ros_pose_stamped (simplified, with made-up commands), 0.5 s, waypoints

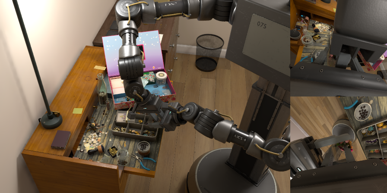R 439 -229 933, -35 40 -85, 22 -85 -48, 32. L 454 -253 935, 19 -79 -58, -91 -37 20, 61. Camera 1059 330 1848, -50 -53 -69, -73 69 0
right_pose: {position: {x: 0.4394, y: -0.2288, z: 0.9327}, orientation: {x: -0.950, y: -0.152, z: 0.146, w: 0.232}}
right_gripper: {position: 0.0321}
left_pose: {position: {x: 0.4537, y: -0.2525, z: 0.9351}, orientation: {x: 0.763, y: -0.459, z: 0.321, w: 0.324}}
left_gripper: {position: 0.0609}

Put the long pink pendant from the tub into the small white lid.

right_pose: {position: {x: 0.4339, y: -0.2316, z: 0.9345}, orientation: {x: -0.947, y: -0.152, z: 0.145, w: 0.243}}
right_gripper: {position: 0.0325}
left_pose: {position: {x: 0.4525, y: -0.2534, z: 0.9367}, orientation: {x: 0.762, y: -0.459, z: 0.320, w: 0.326}}
left_gripper: {position: 0.0520}
